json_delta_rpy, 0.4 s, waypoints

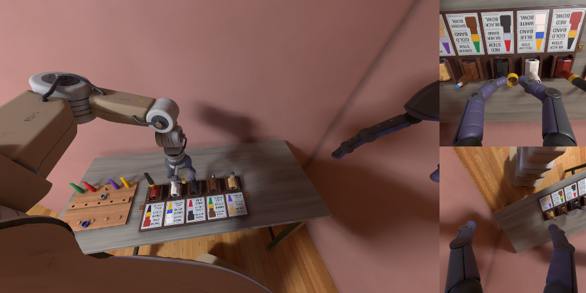R 345 -193 448, 0 0 -100, 0 100 0, 126, tips 0 -74 146, 0 74 147. L 350 281 127, 0 0 -100, -47 88 0, 17, tips 0 17 146, 0 -17 146. Base. Head 20 45. Camera 92 29 651, 66 24 -71, 34 -94 0

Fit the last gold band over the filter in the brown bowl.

{"right": {"position": {"x": -0.1, "y": -0.4, "z": 0.3}, "rotation": {"roll": -0.2, "pitch": 0.1, "yaw": 0.0}, "index": {"index_x": 0.0, "index_y": -0.1, "index_z": 0.0}}, "left": {"position": {"x": 57.4, "y": -75.9, "z": 8.0}, "rotation": {"roll": 0.0, "pitch": -0.2, "yaw": 0.5}, "grip": 0.02, "thumb": {"thumb_x": 0.0, "thumb_y": -7.3, "thumb_z": -2.6}, "index": {"index_x": 0.0, "index_y": 11.2, "index_z": -3.9}}, "base": {"forward": 0.1, "left": 0.0, "turn_left": 0.0}}
